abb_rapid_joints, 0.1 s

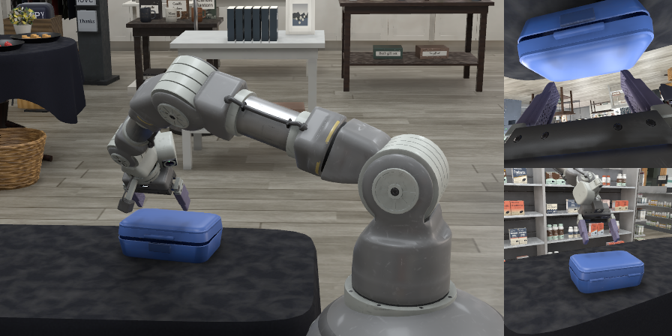R joints -27 70 -42 68 -3 33 75, 730 -56 131, 37 -57 -73, 84 55 0, 94. Torso joints 102. Camera -704 914 703, 73 -62 -28, -65 -76 -1
MoveAbsJ [-27.4,69.8,-41.6,67.6,-3.4,33.3,75.1], vmax, fine, tool0;
g_MoveTo 94.0;
Set_torso [101.9];

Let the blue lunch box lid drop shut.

MoveAbsJ [-20.7,67.5,-33.2,63.6,-0.5,38.3,67.6], vmax, fine, tool0;
